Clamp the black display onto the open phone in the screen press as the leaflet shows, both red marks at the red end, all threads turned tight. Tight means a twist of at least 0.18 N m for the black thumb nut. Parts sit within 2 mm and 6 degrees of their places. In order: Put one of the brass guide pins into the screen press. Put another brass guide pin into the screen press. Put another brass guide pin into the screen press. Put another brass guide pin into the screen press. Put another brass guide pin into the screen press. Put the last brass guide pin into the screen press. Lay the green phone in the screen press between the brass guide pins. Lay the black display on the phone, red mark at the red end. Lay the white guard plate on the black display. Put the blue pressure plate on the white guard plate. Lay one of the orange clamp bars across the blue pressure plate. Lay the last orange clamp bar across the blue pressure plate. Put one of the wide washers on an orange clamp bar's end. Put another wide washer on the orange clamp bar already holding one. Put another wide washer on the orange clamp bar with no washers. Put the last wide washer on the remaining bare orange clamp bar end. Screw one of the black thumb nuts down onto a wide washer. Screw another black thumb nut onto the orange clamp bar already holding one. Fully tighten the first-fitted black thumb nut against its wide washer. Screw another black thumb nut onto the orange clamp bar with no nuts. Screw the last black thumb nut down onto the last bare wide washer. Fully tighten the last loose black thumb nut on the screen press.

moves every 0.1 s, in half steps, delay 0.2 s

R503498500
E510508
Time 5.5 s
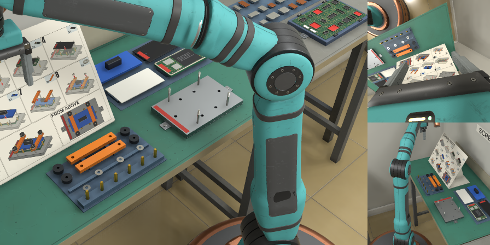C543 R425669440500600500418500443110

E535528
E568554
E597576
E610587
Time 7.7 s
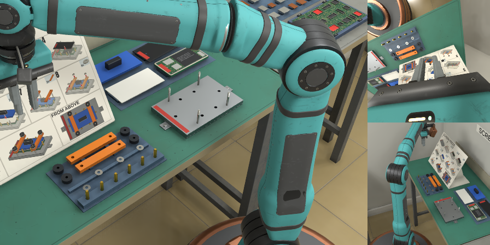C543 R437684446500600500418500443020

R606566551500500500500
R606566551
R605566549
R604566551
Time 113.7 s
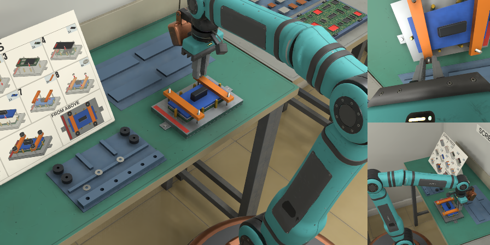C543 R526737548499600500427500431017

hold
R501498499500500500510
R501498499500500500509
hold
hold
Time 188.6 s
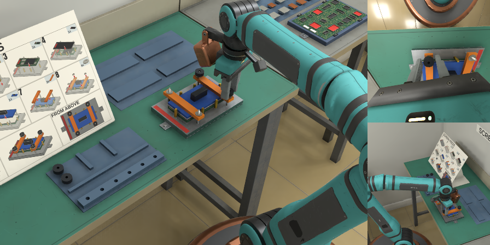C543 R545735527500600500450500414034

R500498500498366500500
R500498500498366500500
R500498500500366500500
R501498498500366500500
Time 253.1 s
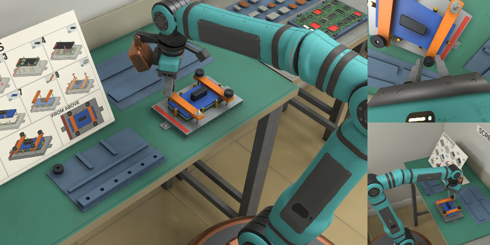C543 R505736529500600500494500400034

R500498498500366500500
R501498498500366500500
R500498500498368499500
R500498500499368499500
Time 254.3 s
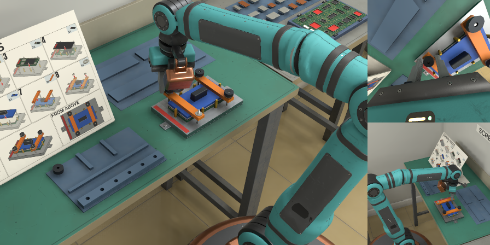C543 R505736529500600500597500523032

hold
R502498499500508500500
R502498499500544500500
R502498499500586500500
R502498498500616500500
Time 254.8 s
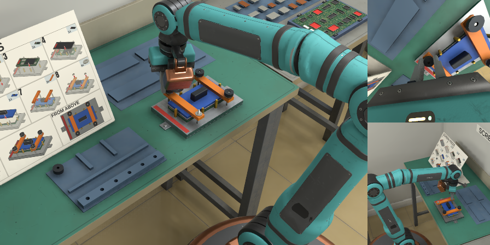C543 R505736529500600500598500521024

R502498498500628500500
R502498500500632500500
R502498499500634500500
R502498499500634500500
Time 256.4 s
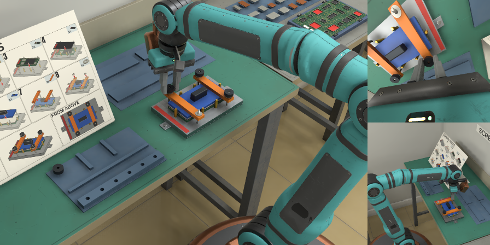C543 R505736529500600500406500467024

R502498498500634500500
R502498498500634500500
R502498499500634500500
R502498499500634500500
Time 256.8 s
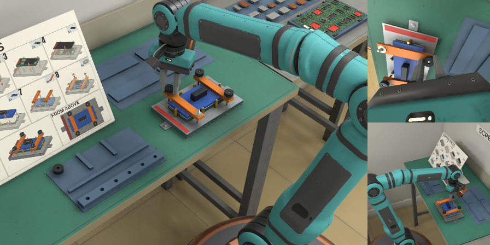C543 R505736529500600500410500543024

R501498499500634500500
R501498498500634500500
R501498498500634500500
R502498499500632500500
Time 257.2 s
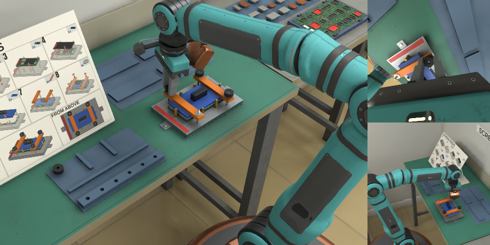C543 R505736529499600500467500594024

R502498498500626500500
R502498498498590500500
hold
R502498499
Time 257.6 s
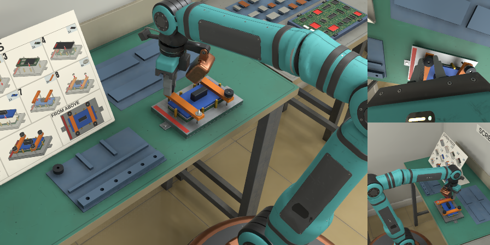C543 R505736529500600501540500591024

R502498499500504500500
hold
hold
hold
R502498499500500500511
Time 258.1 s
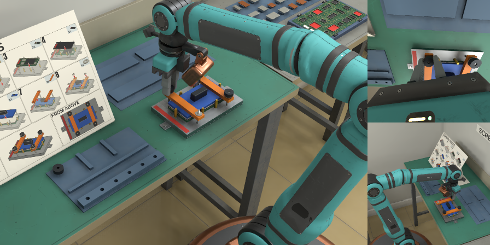C543 R505736529500600500552500585024

hold
hold
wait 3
R502478499
R497460495500498500500
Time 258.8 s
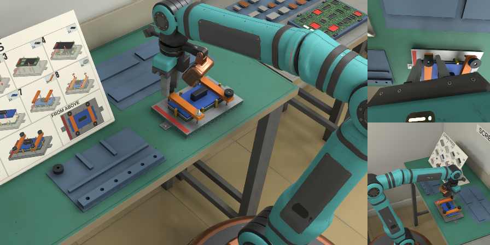C543 R505736529500600500552500585035

R479452477500484500500
R458460453500466500500
R434472429500448500500
R418486412500436500500
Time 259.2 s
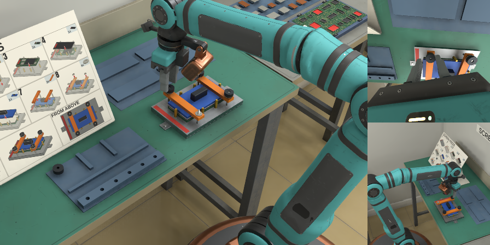C543 R503731527500600500548500588035

R407496404500430500500
R403502399498426501500
R403504398498426500500
R404506399498426502500
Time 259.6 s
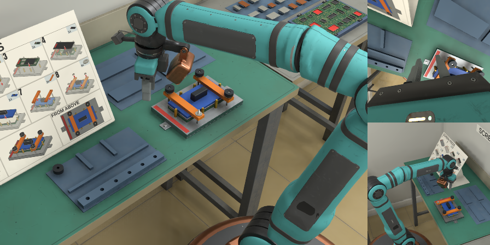C543 R490728513501600501513499599035

R403510399500426502500
R403514400500426502500
R404516400498426501500
R405518399497426501500
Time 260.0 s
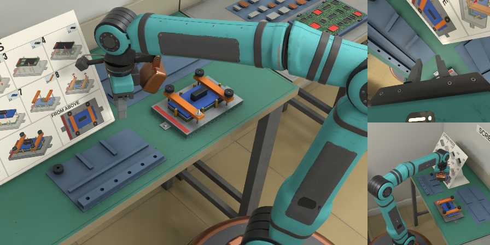C543 R473730496500600501471499596035

R405522399497426501500
R406524399499426502500
R410532404500430500500
R415536412499434501500
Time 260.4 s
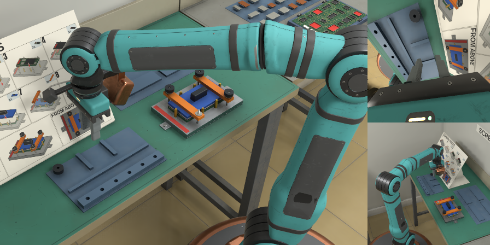C543 R457733480500600500433500575035

R435538432498448501500
R456536452498464501500
R477524476
hold
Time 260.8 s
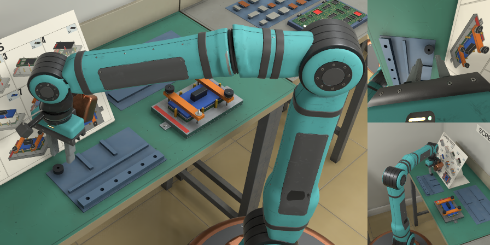C543 R443739466501600500411500546035

hold
R502498499
hold
hold
R502510499
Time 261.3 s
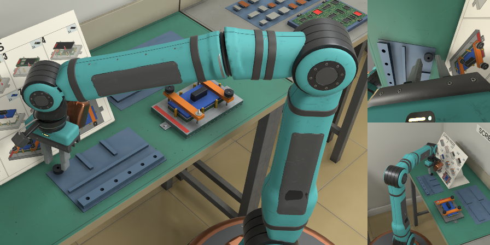C543 R441742464500600500409500542035

R504522498500504500500
R504530498
R504528498
R503518501
hold
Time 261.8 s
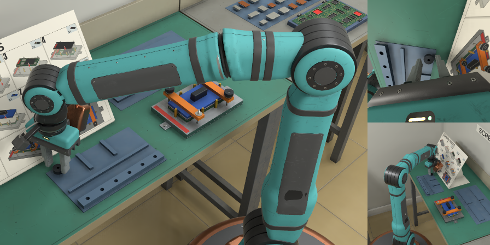C543 R441745464500600500410500543035

hold
R502498499501500502483
hold
hold
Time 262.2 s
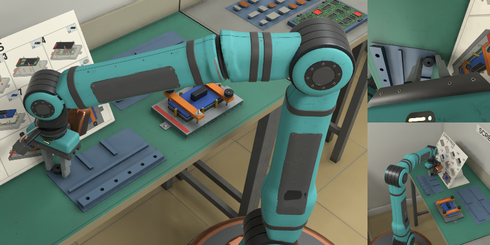C543 R441748464500600500410500543035

hold
R504498500500500500493
R504498500500500500504
hold
R502498499
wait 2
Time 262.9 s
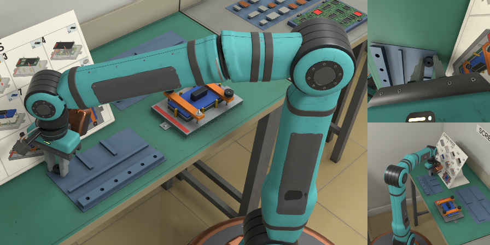C543 R441748464500600500410500543024

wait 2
R504480500500498500500
R508462503500490500500
R531450514500460500500
R555450528500424500500
R575460539500396500500
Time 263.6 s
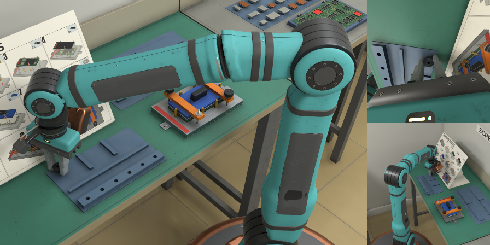C543 R442745464500600500409500542024

R586466544500382500500
R588474545500378500500
R588478546500374500500
R589482545500374500500
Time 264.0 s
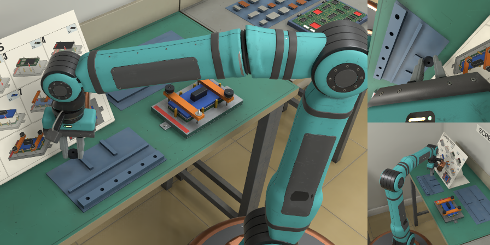C543 R452738469500600500400500491024

R589484546502374501500
R588484546502376501500
R587486544501378499500
R584486544502378499500
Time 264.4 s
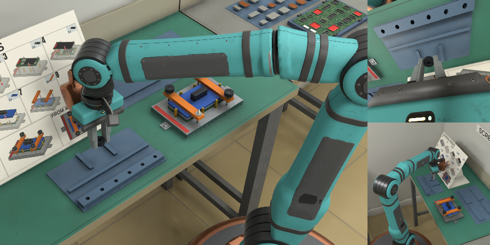C543 R467735477500600500432500427024

R585488543502380499500
R583488544500380500500
R583488543500380500500
R583488542500380498500
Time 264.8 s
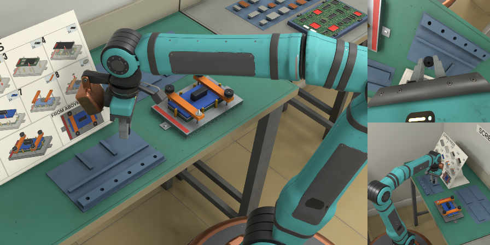C543 R481733485500600500497500400024

R581488542503382499500
R580490541503384499500
R580490540501384498500
R580490541501386499500
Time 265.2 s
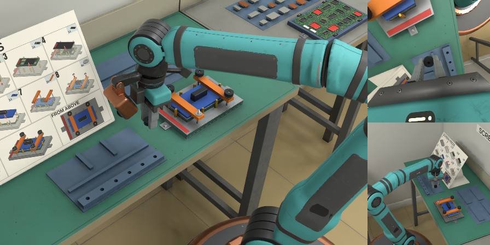C543 R495732492499600500562500421024

R578490541502388499500
R577490539502390499500
R575490540501390498500
R575490539502392498500
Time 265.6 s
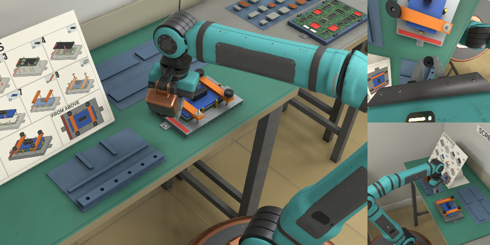C543 R508730500499600500597501477024

R563494534502406498500
R551498526500428498500
R533502516501454498500
R516502509501476498500
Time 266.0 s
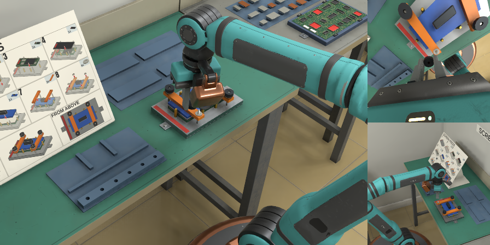C543 R520729506499600500593501538024

hold
hold
hold
R500510500
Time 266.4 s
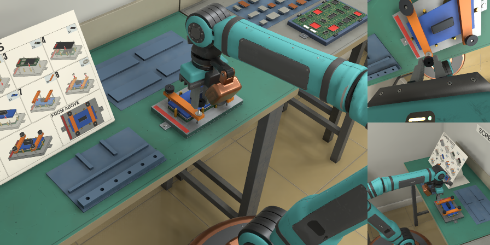C543 R524729508500600500583500556024

R500522500
R500528500
R500526500
R500520500
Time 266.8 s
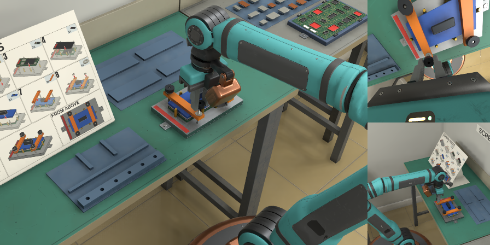C543 R524732508500600500583500556024

R501516498
R501510498
hold
hold
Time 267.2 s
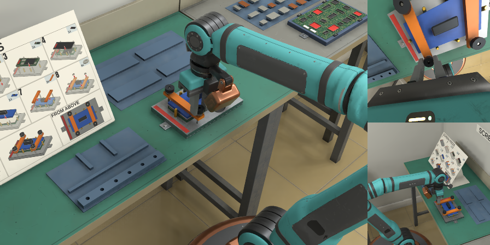C543 R524735508500600500583500556024

R503502499500542500500
R503500499500586500500
R503500499500620500500
R503500499500630500500
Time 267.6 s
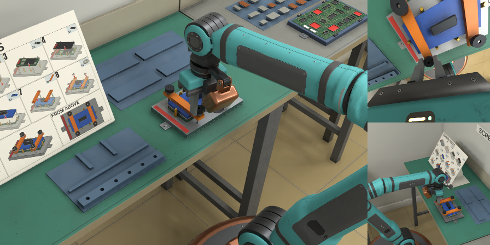C543 R524735508500600500589500546024

R502500498500634500500
R502500498500634500500
R502500500500634500500
R504500499500634500500
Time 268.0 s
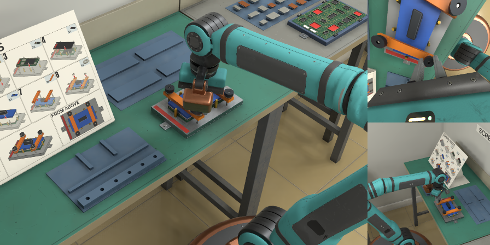C543 R524735508500600500596500474024

R503500498500634500500
R503500497500634500500
R504500498500634500500
R503500497500634500500
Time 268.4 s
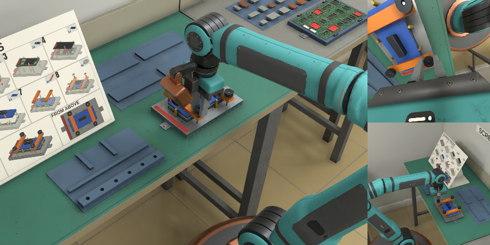C543 R524735508500600500550500414024

R502500499500634500500
R502500498500634500500
R502500498500634500500
R501500497500634500500
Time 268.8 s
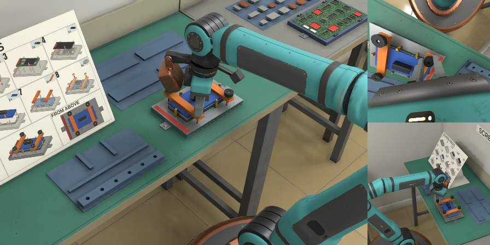C543 R524735508500600500475500403024

R501500497500634500500
R503500497500634500500
R501500498500634500500
R501500498500634500500
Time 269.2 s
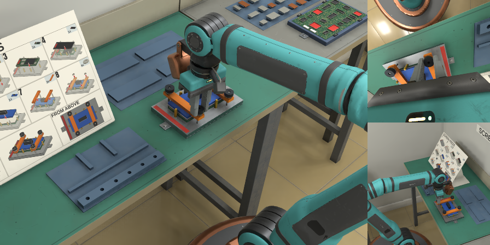C543 R524735508500600500414500448024

R501500498500634500500
R500500498500634500500
R502500498500634500500
R501500497500634500500
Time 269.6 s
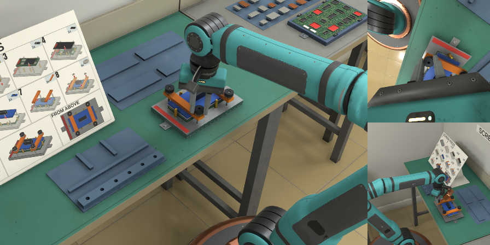C543 R524735508500600500403500523024

R502500499500634500500
R502500499500634500500
R501500498500634500500
R501500498500634500500
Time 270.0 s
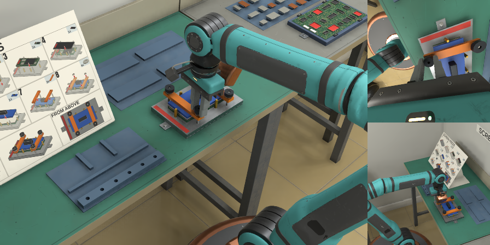C543 R524736508500600500447500585024

R502500499500634500500
R502500500500628500500
R502500500500592500500
R502500499500550500500
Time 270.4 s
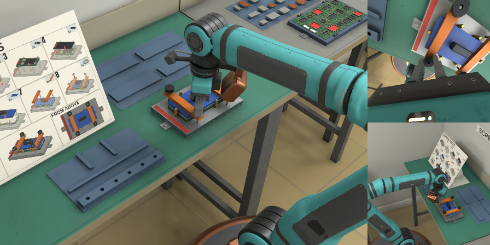C543 R524736508500600500522500598024

hold
hold
hold
hold
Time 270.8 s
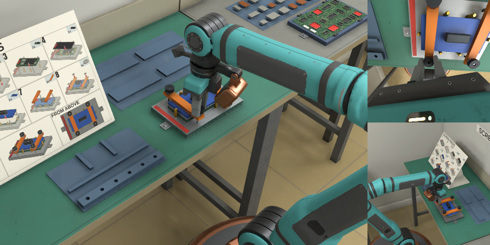C543 R524736508500600500550500587024

R502500499500458500510
R502500499500414500500
R502500499500380500500
R499498498500370500500
R500498498500366500500
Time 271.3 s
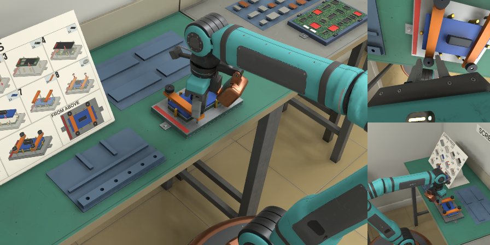C543 R524736508500600500532500595034

R500498500500366500500
R500498500502366500500
R500498500502366501500
R501498498502366501500
